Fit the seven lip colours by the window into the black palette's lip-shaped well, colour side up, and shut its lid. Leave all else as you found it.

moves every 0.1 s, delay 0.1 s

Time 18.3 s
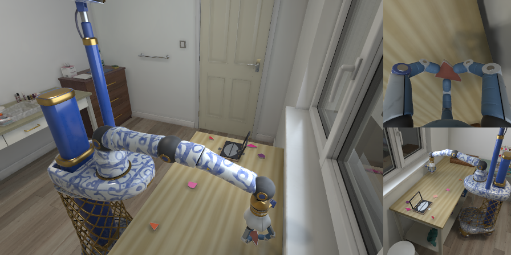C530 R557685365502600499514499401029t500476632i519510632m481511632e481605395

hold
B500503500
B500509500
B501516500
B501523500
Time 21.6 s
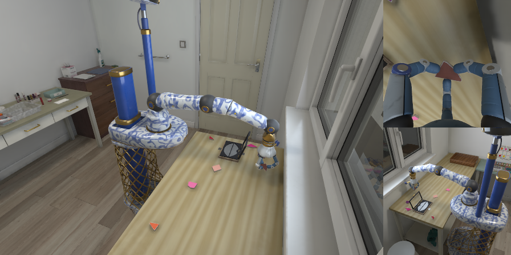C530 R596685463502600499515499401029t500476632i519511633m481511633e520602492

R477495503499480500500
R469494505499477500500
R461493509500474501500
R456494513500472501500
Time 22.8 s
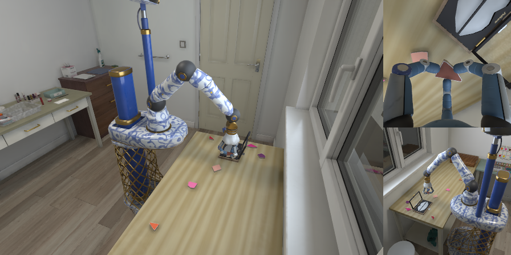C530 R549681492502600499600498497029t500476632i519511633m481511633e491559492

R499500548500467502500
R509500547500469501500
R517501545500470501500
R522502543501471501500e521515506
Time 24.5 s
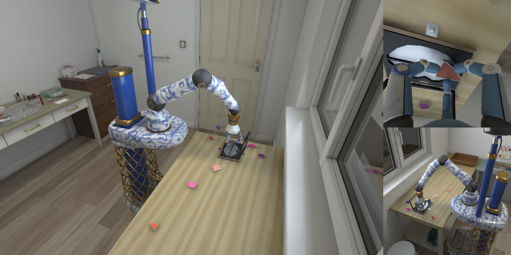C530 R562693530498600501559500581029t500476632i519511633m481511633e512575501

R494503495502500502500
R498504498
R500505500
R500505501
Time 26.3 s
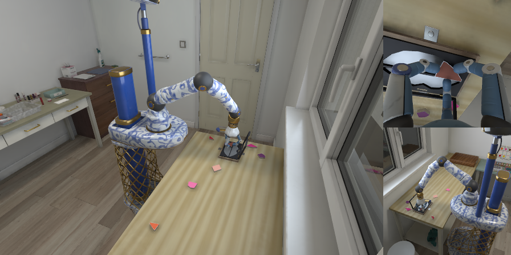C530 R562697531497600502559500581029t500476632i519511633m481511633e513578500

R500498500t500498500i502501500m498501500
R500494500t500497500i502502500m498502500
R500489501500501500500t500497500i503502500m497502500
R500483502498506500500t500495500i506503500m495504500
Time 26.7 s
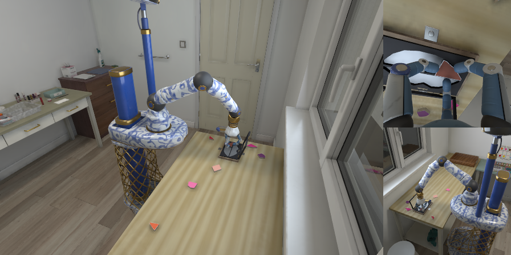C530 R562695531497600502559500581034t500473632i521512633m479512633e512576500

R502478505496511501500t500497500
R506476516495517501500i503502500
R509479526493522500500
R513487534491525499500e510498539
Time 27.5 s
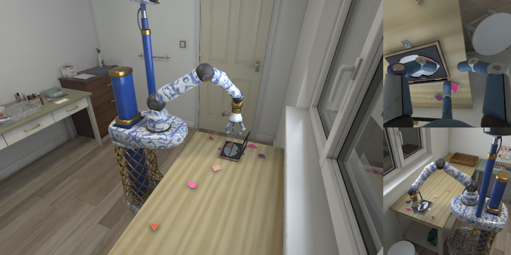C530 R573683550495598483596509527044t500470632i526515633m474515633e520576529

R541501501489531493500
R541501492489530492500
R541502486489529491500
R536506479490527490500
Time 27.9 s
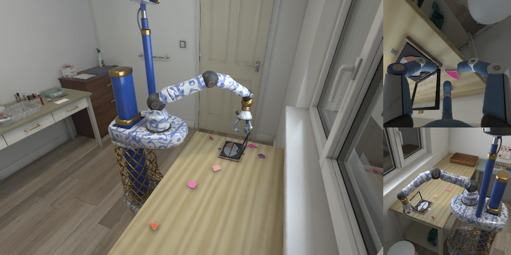C530 R594683549493594468597498474044t500470632i526515633m474515633e527594542

R529509473491524490500
R517511471491521491500
R505513472492517492500
R498511477495511495500
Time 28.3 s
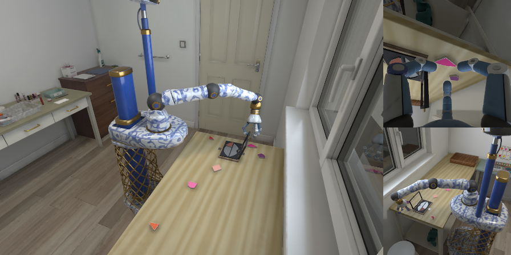C530 R602687539493591459584483448044t500470632i526515633m474515633e530608544

R496508483498505497500
R497504491
hold
R500500500
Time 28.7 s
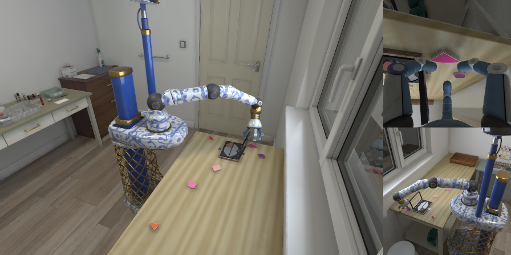C530 R600690532494590457579478442044t500470632i526515633m474515633e530606542

hold
hold
R498505499
R496510498500501500500
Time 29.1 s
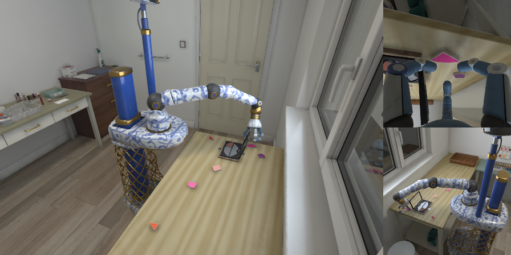C530 R600691532494590457579478443044t500470632i526515633m474515633e530606542

R495514497
R496516498500501500500
R497514499
R499510500
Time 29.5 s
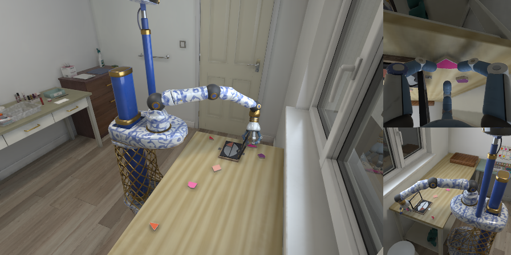C530 R598697531493590457578478441044t500470632i526515633m474515633e530608542

R502505498
R505501496
R507500494
R508500492
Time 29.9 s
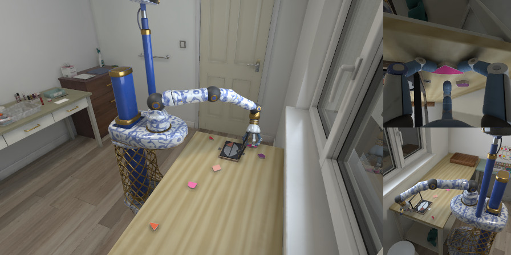C530 R600699530493590457578478441044t500470632i526515633m474515633e531612541

R510500490501500500500
R510500489503500500500
R511500490506500499500
R510500491510500498500
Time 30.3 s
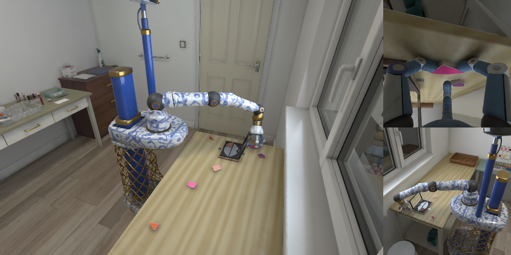C530 R605699526493592462578481440044t500470632i526515633m474515633e531620539

R508501492513500497500
R506501493516500497500
R504501496517500497500
R502501499517500497500
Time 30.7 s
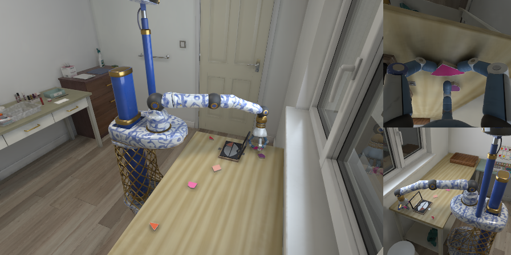C530 R607700524496598480577490437044t500470632i526515633m474515633e531616529

R500500502514500497500
R499499503511500498500
hold
R500500501502500500500
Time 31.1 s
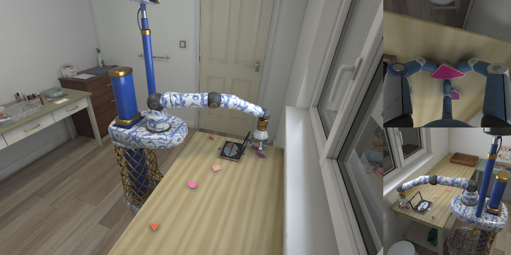C530 R607700525500600499577499436044t500470632i526515633m474515633e530612521

hold
hold
R498500499500495500500i497498500m502498500e499498495
R497500498500491500500t500502501i495497500m504497500e499497493
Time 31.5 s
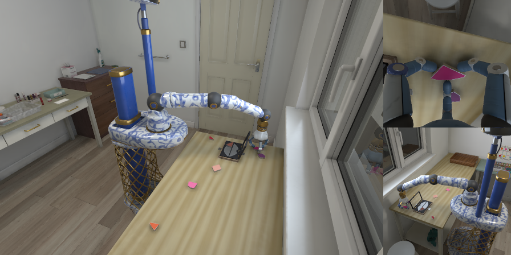C530 R607700525500600500578500437044t500470632i526515633m474515633e530612520

R498499498500494500500m504497500
R500499500t500504500i495497500m504498500
Rt500505500i495497500m505498500
Rt500505500i495497500m504498500
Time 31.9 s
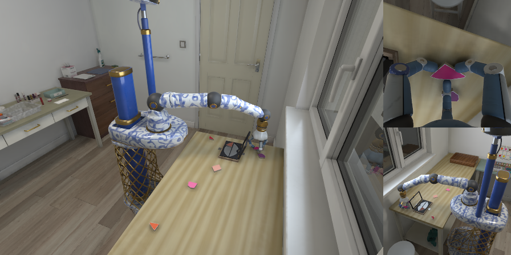C530 R607700525500600500582500443033t500474633i520511633m479512633e530611520

Rt500504500i499500500m501500500
Rt500500499i497498498m503498498
Rt500501498i495497496m504497497
hold
Ri496498498m504498498
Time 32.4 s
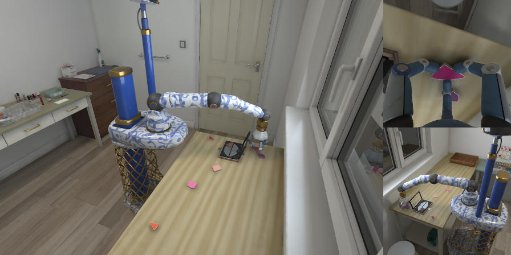C530 R607700525500600500582500443031t500475633i519510633m480511632e530611520

hold
hold
R501491502
R502481506
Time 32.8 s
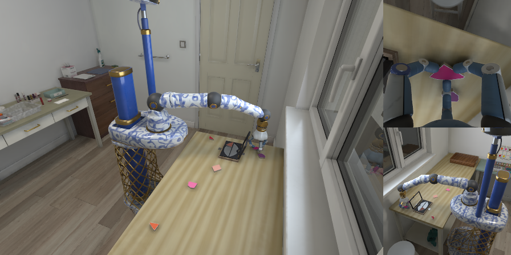C530 R607700525500600500582500443031t500475632i519510633m480511632e530610520

R503468511500504500500
R505457514500509500500
R503448516500514500500
R497444515500517500500
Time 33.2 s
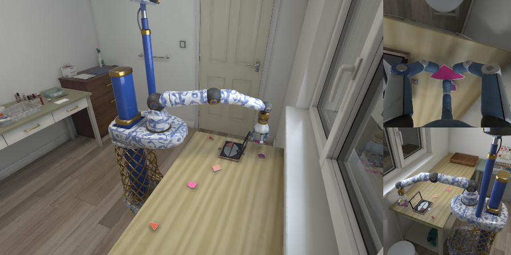C530 R609684530500600500576500435031t500475632i519510633m480511632e529602524

R481448506500519500500
R465457496500522501500
R453474485501523501500e466438478
R445489478501524501500e461443477
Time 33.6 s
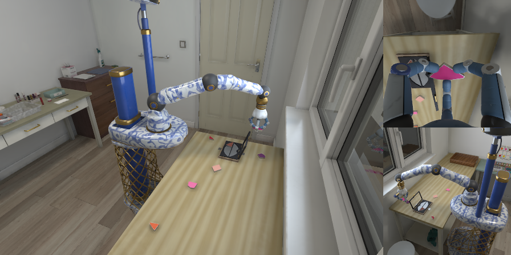C530 R595663530501600500548499412031t500475632i519510633m480511632e518575519

R442497475500524501500e461452484
R443501474500525501500
R444508474501525501500
R446517474500524501500
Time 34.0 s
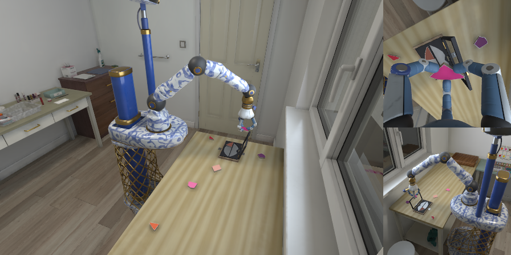C530 R573662520501600500517500401031t500475632i519510633m480511632e501557514

R456532479500522501500
R468546485500520501500
R482551492500517501500
R492549497500515501500
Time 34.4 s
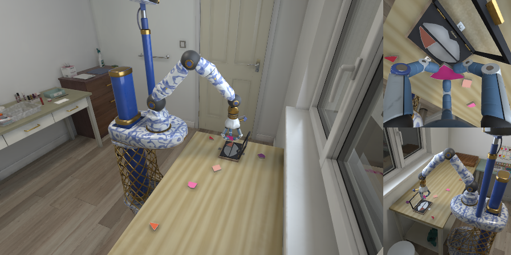C530 R556678512501600500484500401031t500475632i519510633m480511632e502557513

R498538499500510501500
R500525500500504500500
R499512500
hold
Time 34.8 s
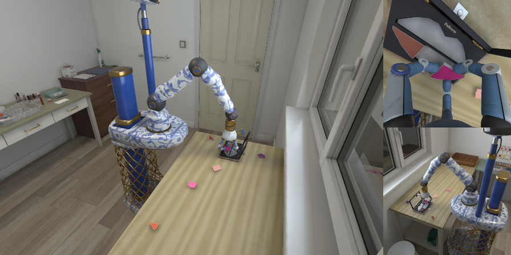C530 R555693512499600500472500404031t500475632i519510633m480511632e508564513

hold
hold
R501502500500501500500
R501505501500502500500
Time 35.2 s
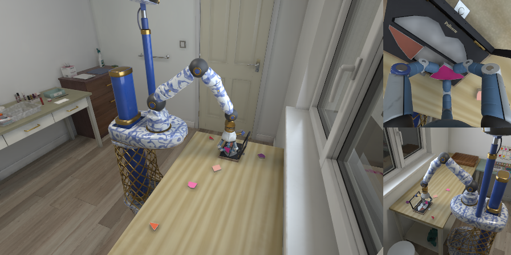C530 R555694512500600500471500404031t500475632i519510633m480511632e509564513

R501506501
R500505500500501500500
R500505499
R500505499
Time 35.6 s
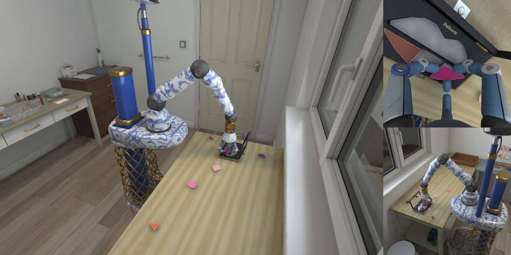C530 R555696512500600500470500405031t500475632i519510633m480511632e510566513

R500503499
R499501498
R499501497
R500501497
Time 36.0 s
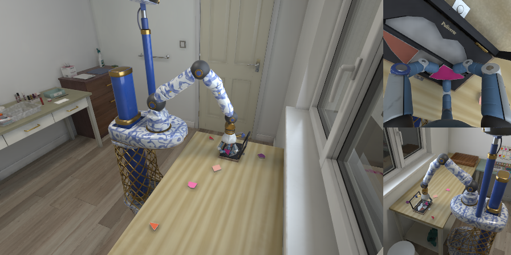C530 R555697511500600500470500405030t500474632i519510632m480511632e510566512

R500501497
hold
R500501498
hold
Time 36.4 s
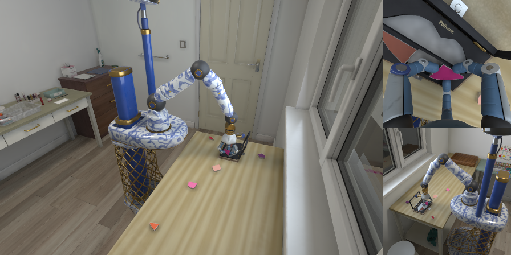C530 R555697510500600500470500405030t500474632i518509632m480511632e510566512

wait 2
R500501499t500501499i498500499m502500499
Rt500501500i499500500m501500500
Rt500499500i501501500m499500500
R500498499t500498500i502501500m498501500e498499495
R500491499t500497500i503502500
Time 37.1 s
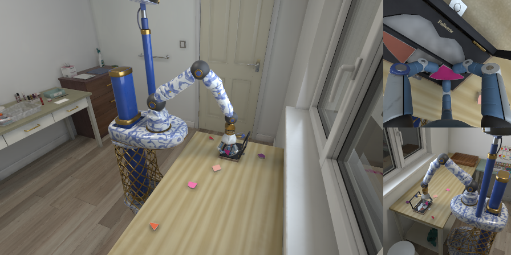C530 R555696510500600500470500405033t500472633i520510632m478511632e510566511

R499482498i502501500m498501500
R493472491t500501500i503503500m499502500
R485467481500499500500
R475474467500498500500
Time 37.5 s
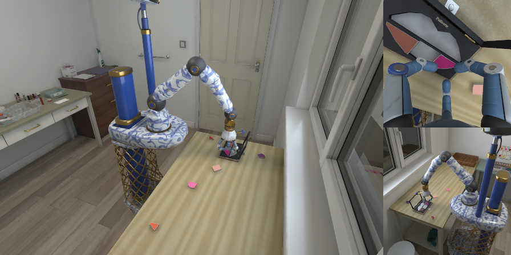C530 R550684504501600500471500404037t500472633i523513632m477513632e502559510

R468484456500498500500
R464493452500497501500
R464498451500497501500m500500501
R463499451500497500500e474497473
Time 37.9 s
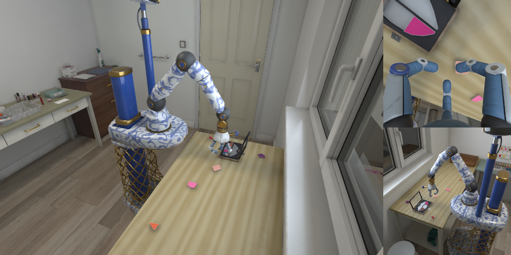C530 R536681485500600500474500403037t500473633i523513632m477513632e490553500

R463500451500497500500
R463500450500496501500
R463500451500496501500
R463500451499496500500
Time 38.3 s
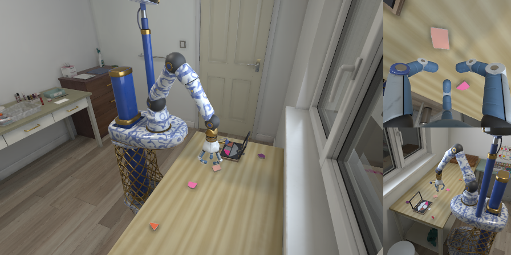C530 R519681464500600501480501402038t500473633i523513632m477513633e478553489

R463500451499496500500
R463500451499496500500
R463500451499496500500e473508478
R463500451500496501500e473511478
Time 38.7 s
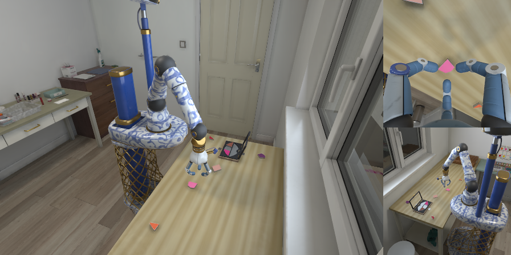C530 R503681442501600500486500401037t500473633i523513632m477513633e466556479

R463499451500496501500e475512479
R463500451499496500500
R462500451499496500500
R463500451499497500500
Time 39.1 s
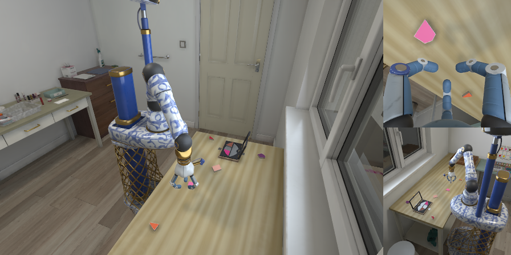C530 R484681418500600501493501400037t500473633i523513632m477513633e455562470

R463500451499497500500
R463500452499497500500
R463501452499497500500
R466506455e482531480
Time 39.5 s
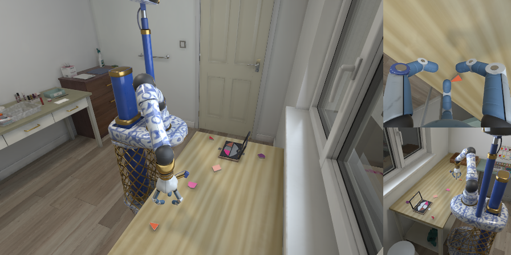C530 R469682399501600501497501400037t500473633i523513632m477513633e446572462

R469511460499499501500
R479517473499499501500
R491520487
R498513495499500500500
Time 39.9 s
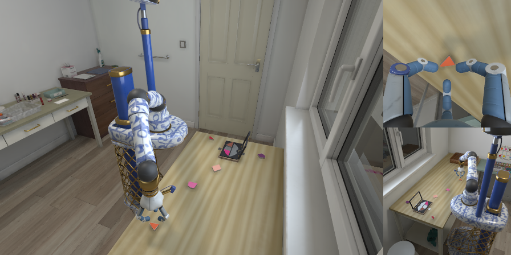C530 R460688387500600501499501400037t500473633i523513632m477513633e442585455

R500505499
hold
hold
hold
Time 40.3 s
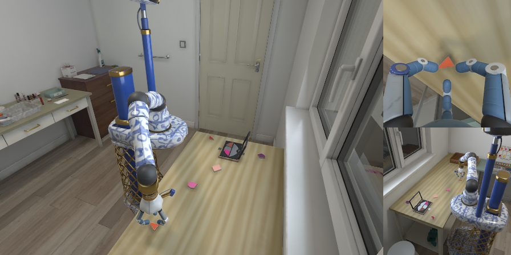C530 R460690386500600500499500400037t500473633i523513632m477513633e442586454

hold
R500506500t500502500i499499500m502499499
R499512499500501500500t500503499i497498499m505498498
R499517498t500501500i499500500m502499499
R499520499500501500500m500500501
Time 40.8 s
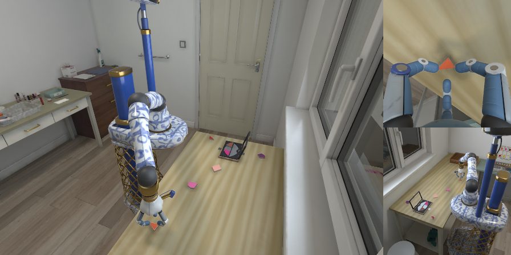C530 R459693386500600500498500400033t500475632i522512632m479512632e443589453

R499517500500501500500m498501501
R500511500500501500500
R500505500
hold
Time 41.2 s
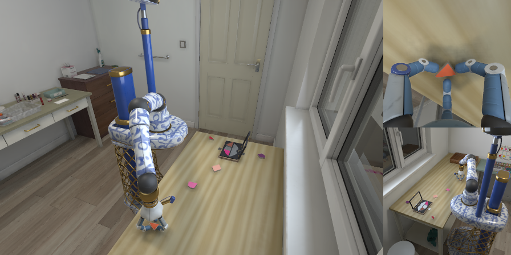C530 R459700386500600500497500400035t500474633i522513632m478513633e443593452

hold
Rt500503500i498499501m503499500
R500500500t500506500i497498501m505497500
Rt500505500i496498500
Rt500504500i496497500m504497500
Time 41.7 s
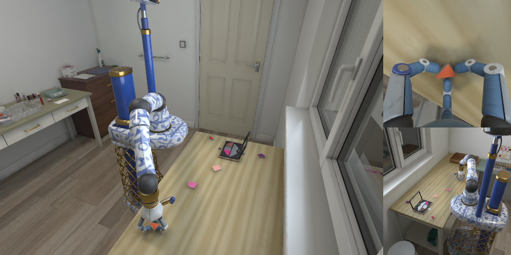C530 R459700386500600500497500400027t500479633i519511633m482511633e443593452

Rt500503500i496497500m505497500
Rt500503500i496497500
Rt500503500i495497500m502499500
Rt500500499i498499498m502499498
